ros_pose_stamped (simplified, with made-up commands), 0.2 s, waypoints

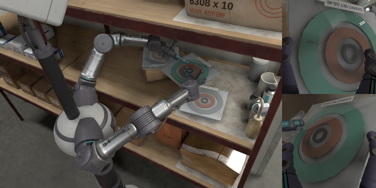R 514 72 1338, 45 82 -34, 70 -57 -44, 83, tips 0 -50 96, 8 49 97, -8 54 95. L 505 195 1335, 73 -16 -66, 12 -93 35, 83, tips 0 50 96, 8 -48 98, -8 -53 95. Camera 172 -671 2033, 9 71 -70, 97 -23 -11
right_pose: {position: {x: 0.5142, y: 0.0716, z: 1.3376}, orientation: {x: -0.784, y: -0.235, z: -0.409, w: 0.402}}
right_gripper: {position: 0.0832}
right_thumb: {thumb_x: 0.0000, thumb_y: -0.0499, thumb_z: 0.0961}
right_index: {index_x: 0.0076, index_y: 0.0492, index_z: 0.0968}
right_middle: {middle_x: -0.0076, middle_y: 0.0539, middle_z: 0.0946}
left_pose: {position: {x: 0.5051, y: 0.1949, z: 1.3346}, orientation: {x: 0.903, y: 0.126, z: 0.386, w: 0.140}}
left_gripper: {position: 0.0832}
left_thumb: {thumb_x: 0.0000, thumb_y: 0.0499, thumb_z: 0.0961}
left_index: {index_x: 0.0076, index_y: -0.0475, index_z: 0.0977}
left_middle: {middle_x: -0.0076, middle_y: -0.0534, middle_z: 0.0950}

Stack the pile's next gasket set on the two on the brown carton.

right_pose: {position: {x: 0.4650, y: 0.1586, z: 1.3515}, orientation: {x: -0.752, y: -0.219, z: -0.402, w: 0.475}}
right_gripper: {position: 0.0741}
right_thumb: {thumb_x: 0.0000, thumb_y: -0.0498, thumb_z: 0.0961}
right_index: {index_x: 0.0076, index_y: 0.0490, index_z: 0.0969}
right_middle: {middle_x: -0.0076, middle_y: 0.0170, middle_z: 0.1011}
left_pose: {position: {x: 0.4920, y: 0.2881, z: 1.3420}, orientation: {x: 0.918, y: 0.053, z: 0.374, w: 0.125}}
left_gripper: {position: 0.0731}
left_thumb: {thumb_x: 0.0000, thumb_y: 0.0500, thumb_z: 0.0960}
left_index: {index_x: 0.0076, index_y: -0.0455, index_z: 0.0975}
left_middle: {middle_x: -0.0076, middle_y: -0.0192, middle_z: 0.1010}
